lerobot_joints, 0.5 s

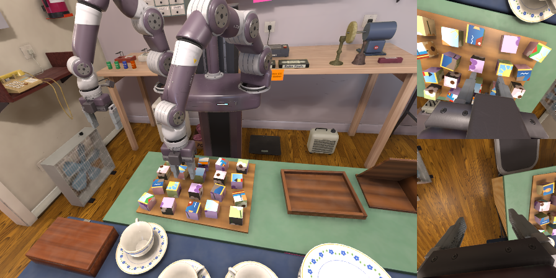R joints 35 9 20 119 0 32 -35, 310 -364 954, 0 0 -100, 0 100 0, 94. L joints -29 38 20 87 -1 35 29, 443 -18 866, 0 1 -100, -1 -100 -1, 45. Torso joints 688. Base. Camera 894 202 1357, -78 -22 -59, -20 98 -9
{"right_j1.pos": 34.9, "right_j2.pos": 8.8, "right_j3.pos": 20.2, "right_j4.pos": 119.3, "right_j5.pos": -0.1, "right_j6.pos": 31.7, "right_j7.pos": -34.8, "right_grip.pos": 100, "left_j1.pos": -28.6, "left_j2.pos": 37.9, "left_j3.pos": 20.4, "left_j4.pos": 86.6, "left_j5.pos": -1.0, "left_j6.pos": 35.5, "left_j7.pos": 28.8, "left_grip.pos": 48, "t1.pos": 688.4, "forward.pos": 0.0, "left.pos": 0.0, "turn_left.pos": 0.0}

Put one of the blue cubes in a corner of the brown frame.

{"right_j1.pos": 34.9, "right_j2.pos": 8.8, "right_j3.pos": 20.2, "right_j4.pos": 119.3, "right_j5.pos": 0.0, "right_j6.pos": 31.8, "right_j7.pos": -34.9, "right_grip.pos": 100, "left_j1.pos": -33.0, "left_j2.pos": 47.2, "left_j3.pos": 18.4, "left_j4.pos": 77.2, "left_j5.pos": 0.1, "left_j6.pos": 36.7, "left_j7.pos": 33.7, "left_grip.pos": 48, "t1.pos": 688.4, "forward.pos": 0.0, "left.pos": -0.1, "turn_left.pos": 0.0}
